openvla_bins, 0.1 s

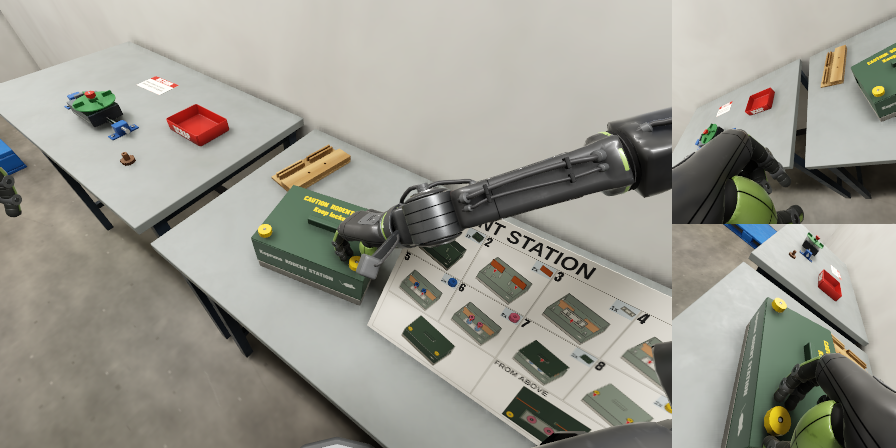R 38 69 608, -1 65 76, -71 -54 45, 34, tips 15 22 124, 23 72 125, 6 71 126, -10 40 66, -22 39 59. L -405 -6 390, -1 65 76, -15 75 -65, 11, tips 15 -29 124, 15 -65 126, 6 -44 74, -10 -40 66, -21 -39 59. Base. Camera 625, 0 -65 -76

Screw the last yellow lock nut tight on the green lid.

128 128 128 128 130 130 60 128 128 128 128 128 128 128 128 128 128 128 128 128 128 128 128 128 128 128 128 128 28 128 128 128 128 128 128 128 128 128 128 128 128 128 128 128 128 128 128
